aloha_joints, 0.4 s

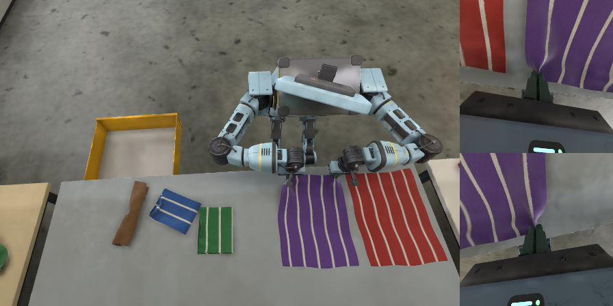R joints 124 35 -83 121 94 -95 87, 424 -115 862, -1 2 -100, -2 -100 -2, 2. L joints 124 34 -83 121 94 -94 87, 420 106 859, 0 -3 -100, 0 -100 3, 2. Torso joints 296. Base. Camera 863 -330 2000, -45 -5 -89, -1 100 -5
[2.165, 0.602, -1.453, 2.112, 1.637, -1.638, 1.513, 0.02, 2.164, 0.617, -1.442, 2.105, 1.644, -1.664, 1.515, 0.02, 0.296, 0.000, 0.000, 0.000]

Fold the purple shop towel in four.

[2.274, 0.571, -1.367, 1.981, 1.810, -1.704, 1.446, 0.00, 2.248, 0.626, -1.340, 1.993, 1.807, -1.736, 1.420, 0.00, 0.298, 0.000, 0.000, 0.000]
